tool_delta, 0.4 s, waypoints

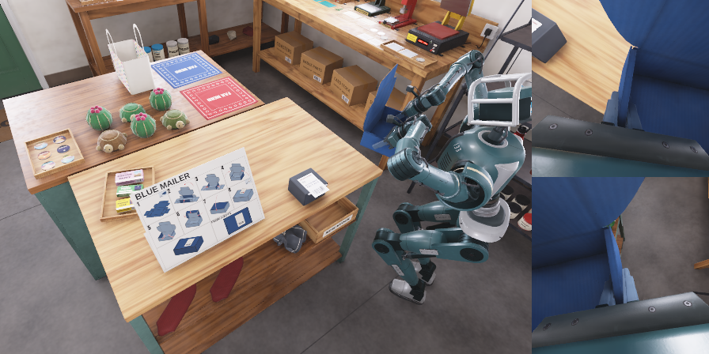R 642 899 1276, -49 80 34, 57 0 82, 9. L 510 897 1075, -50 79 34, 57 0 82, 9. Base. Camera 1054, 3 72 69, 100 -4 0

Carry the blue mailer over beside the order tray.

R501502501499500501492 L500499501499500502491 B478556448
